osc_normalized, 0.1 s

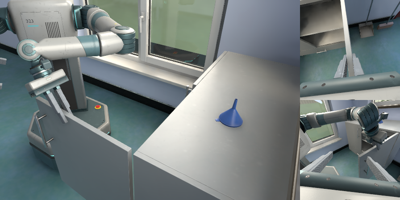R 529 -103 900, -19 89 -42, 96 8 -25, 128. L 688 123 777, 37 33 -87, 67 -74 0, 18. Camera 1372 266 1296, -80 19 -56, 22 98 2

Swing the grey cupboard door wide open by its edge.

[0.000, 0.000, 0.000, 0.000, 0.000, 0.000, -1.00, 0.047, -0.042, 0.000, 0.000, 0.000, 0.056, 1.00]
